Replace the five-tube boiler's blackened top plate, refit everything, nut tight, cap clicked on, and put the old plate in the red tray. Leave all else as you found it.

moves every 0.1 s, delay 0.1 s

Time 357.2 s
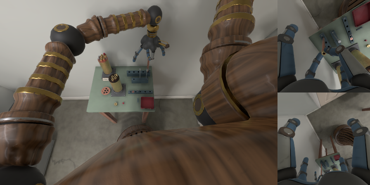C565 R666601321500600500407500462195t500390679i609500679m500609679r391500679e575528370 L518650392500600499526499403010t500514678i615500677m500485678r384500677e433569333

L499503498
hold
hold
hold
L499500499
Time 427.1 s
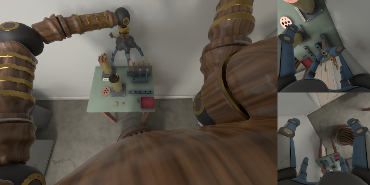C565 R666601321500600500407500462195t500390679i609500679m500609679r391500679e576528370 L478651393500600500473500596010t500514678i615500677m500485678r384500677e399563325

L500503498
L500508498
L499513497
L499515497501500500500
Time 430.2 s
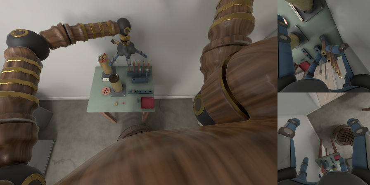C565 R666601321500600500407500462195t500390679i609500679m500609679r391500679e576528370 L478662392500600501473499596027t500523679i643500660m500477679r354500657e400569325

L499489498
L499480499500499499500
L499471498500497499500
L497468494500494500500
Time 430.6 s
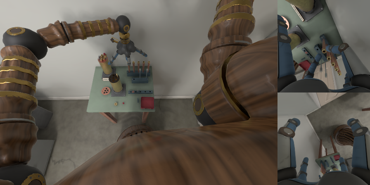C565 R666601321500600500407500462195t500390679i609500679m500609679r391500679e576528370 L478654392501600501471499596027t500523679i643500660m500477679r354500657e398564325

L495471490500492500500
L494481490500493500500
L495490491499495500500
L497497494
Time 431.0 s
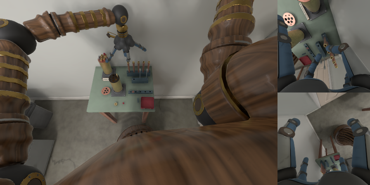C565 R666601321500600500407500462195t500390679i609500679m500609679r391500679e576528371 L476646389500600501462499592027t500523679i643500660m500477679r354500657e394559324

hold
hold
L499499498
hold
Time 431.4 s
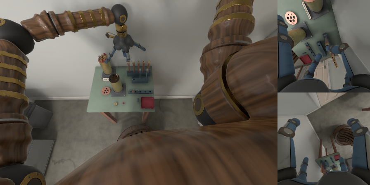C565 R666601321500600500407500462195t500390679i609500679m500609679r391500679e576528370 L476646388500600500461500592027t500523679i643500660m500477679r354500657e394559323

hold
Lt500507503i501500499m500493503r503500503
Lt500531509i491500507m500469508r512500510
Lt500558507i479500514m500439506r525500517
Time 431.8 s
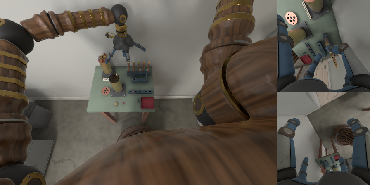C565 R666601321500600500407500462195t500390679i609500679m500609679r391500679e576528370 L476646388500600500461500592034t500527680i642500661m500473680r355500658e394559323

Lt500566501i472500515m500431500r531500518
Lt500552494i479500510m500441493r525500513
Lt500533492i487500504m500465492
Lr506500502
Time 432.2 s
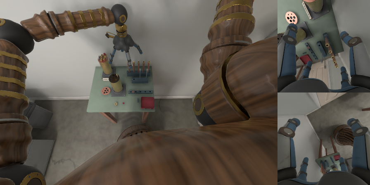C565 R666601321500600500407500462195t500390679i609500679m500609679r391500679e576528370 L476646388500600500461500592187t500603682i611500679m500396681r388500678e394559323

Lt500507497
hold
hold
L498498495501499500500t500489500i495500500m500505500r506500500
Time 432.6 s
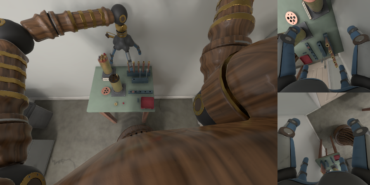C565 R666601321500600500407500462195t500390679i609500679m500609679r391500679e576528370 L476646388500600500461500592195t500610679i610500679m500391679r390500679e394559323

L495497491501498500500t500487500i489500500m500511500r511500500
L492495486500496500500t500489500i489500500m500511500r512500500
L490494480499495500500t500493499i490500499m500510499r511500499
L486493476500493500500t500495500i490500500m500510500r511500500
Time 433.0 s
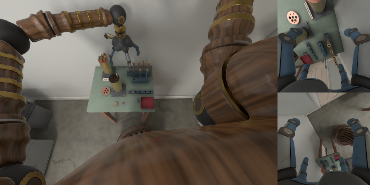C565 R666601321500600500407500462195t500390679i609500679m500609679r391500679e576528370 L473644383500600501456499590174t500596679i597500679m500403679r404500679e389557321

L484492472500492500500t500496500i489500500m500510500r512500500
L482491468499491500500t500495500i489500500m500511500r513500500
L481490466499490500500t500493500i489500500m500511500r512500500
L480490466499490500500t500492500i489500500m500511500r512500500e474497483
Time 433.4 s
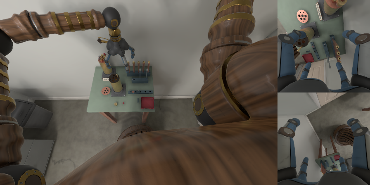C565 R666601321500600500407500462195t500390679i609500679m500609679r391500679e576528370 L466641372500600501446499584157t500590679i586500679m500414679r417500679e378553314

L480490466499490499500t500492500i489500500m500511500r512500500e475497482
L481492467499490499500t500492500i489500500m500511500r512500500e477495482
L482495468499490500500t500492500i489500500m500511500r512500500e481496484
L486503475499492500500t500491500i488500500m500512500r512500500
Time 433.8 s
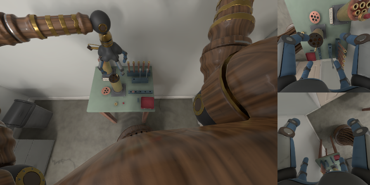C565 R666601321500600500407500462195t500390679i609500679m500609679r391500679e576528371 L458637356500600501432499573131t500579679i571500679m500429679r432500679e367551305

L491511484498494500500t500491500i488500500m500512500r512500500
L495517492t500491500i488500500m500512500r512500500
L498519497499499500500t500489500i488500500m500512500r512500500
L500516499500499500500t500488500i487500500m500513500r512500500
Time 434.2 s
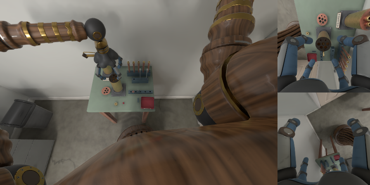C565 R666601322500600500407500462195t500390679i609500679m500609679r391500679e576528371 L455644352501600500428501569105t500567679i557500679m500443679r446500679e364554304

L500511498t500488500i488500500m500513500r505500500
Lt500488500i494500500m500506500r505500500
L499501498t500487500i495500500m500505500r503500500
Lt500499499i497500499m500503499r502500499
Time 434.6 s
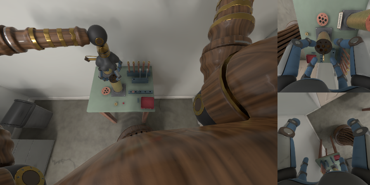C565 R666601321500600500407500462195t500390679i609500679m500609679r391500679e576528371 L455647352500600500428500569081t500554679i547500679m500453679r453500679e364556304

Lt500497499i491500498m500509498r508500498
Lt500497500i499500500m500501500r501500500
Lt500496500
Lt500496501
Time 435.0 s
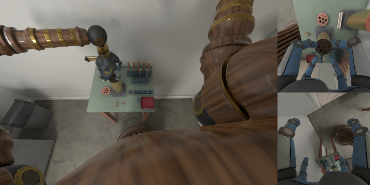C565 R666601321500600500407500462195t500390679i609500679m500609679r391500679e576528371 L455647352500600500428500569072t500548679i544500679m500456679r456500678e364556304

Lt500498499i498500499m500502499r502500499
Lt500498500i501500500m500499500r499500500
L500503498
L500507497r498500501
L500511497t500499500
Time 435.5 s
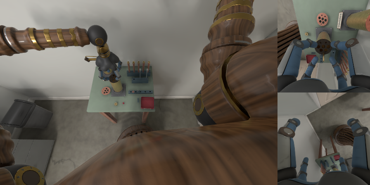C565 R666601321500600500407500462195t500390679i609500679m500609679r391500679e576528371 L455649352500600500428500569070t500545679i544500679m500456679r456500678e364557304

L499513498
L499511498
L499507498
L499503498
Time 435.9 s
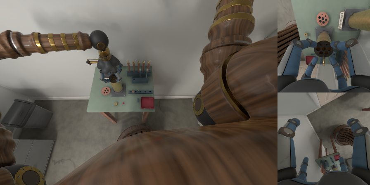C565 R666601321500600500407500462195t500390679i609500679m500609679r391500679e576528371 L455654352500600500428500569070t500545679i544500679m500456679r455500679e365560304

hold
hold
Lt500496500i495500500m500505500r505500500
hold
Lt500496500i495500500m500505500r505500500
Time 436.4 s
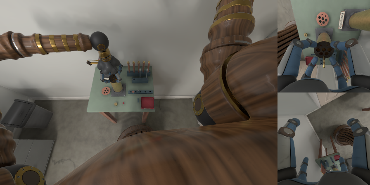C565 R666601321500600500407500462195t500390679i609500679m500609679r391500679e576528371 L455654352500600500428500569064t500542679i542500679m500458679r458500679e365560304

Lt500496500i495500500m500505500r505500500
Lt500496500i495500500m500505500r505500500
Lt500496500i495500500m500505500r505500500
Lt500496500i495500500m500505500r505500500
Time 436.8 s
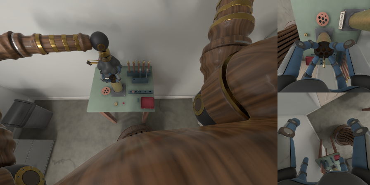C565 R666601321500600500407500462195t500390679i609500679m500609679r391500679e576528371 L455654352500600500428500569054t500537679i536500679m500464679r464500679e365560304

Lt500496500i495500500m500505500r505500500
Lt500496500i495500500m500505500r505500500
Lt500496500i495500500m500505500r505500500
Lt500496500i495500500m500505500r505500500
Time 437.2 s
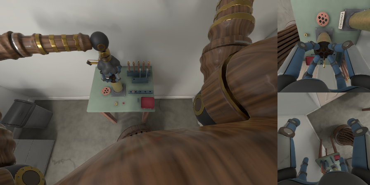C565 R666601321500600500407500462195t500390679i609500679m500609679r391500679e576528371 L455654352500600500428500569044t500533679i531500679m500469679r468500679e365560304

Lt500496500i495500500m500506500r505500500
Lt500496501i495500500m500506500r506500500
Lt500496501i495500500m500506500r506500500
Lt500495500i494500500m500506500r506500500
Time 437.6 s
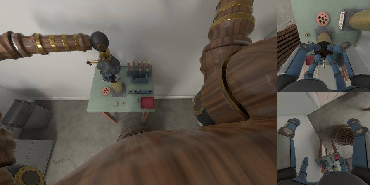C565 R666601321500600500407500462195t500390679i609500679m500609679r391500679e576528371 L455654352500600500428500569032t500527679i525500679m500476679r475500679e365560304

Lt500494500i494500500m500506500r506500500
Lt500494500i494500500m500506500r506500500
L500500499t500495500i494500500m500506500r506500500
Lt500494499i494500499m500506499r506500499
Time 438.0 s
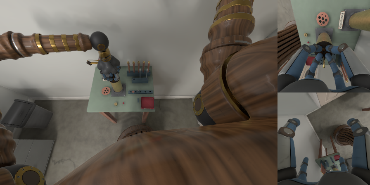C565 R666601321500600500407500462195t500390679i609500679m500609679r391500679e576528371 L455654352500600500428500569018t500520679i518500679m500483680r482500680e365560305

Lt500494499i494500499m500506499r507500499
Lt500495500i494500500m500506500r506500500
Lt500496500i495500500m500505500r506500500
Lt500496500i495500500m500505500r500500499
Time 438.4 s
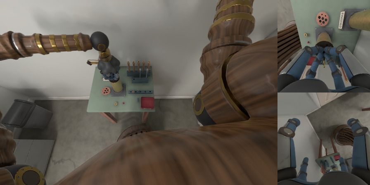C565 R666601321500600500407500462195t500390679i609500679m500609679r391500679e576528371 L455654352500600500428500569006t500514679i513500680m500488680r487500680e365560305

Lt500495500i493500499m500506499
Lt500495500
Lt500494499
Lt500496498i494499497m501506497r504500499
